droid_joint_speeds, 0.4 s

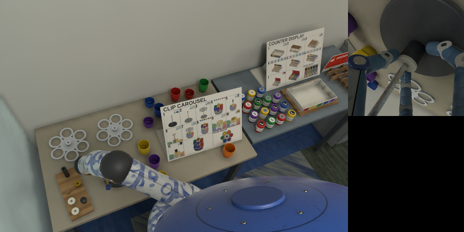R joints -38 52 -16 99 -22 47 9, 495 81 51, 2 -52 -85, 82 50 -29, 39, tips 0 -20 146, 35 20 147, -20 11 146. Torso joints 582. Base. Camera -48 326 1298, 39 -43 -82, -67 -74 7

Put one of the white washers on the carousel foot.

[0.01, -0.02, 0.00, 0.01, 0.00, 0.01, -0.01, 0.73, 0.000, -0.007, 0.003, 0.000, 0.000, 0.000, -0.006, 0.004, 0.002, 0.000, 0.000, 0.000, 0.000]
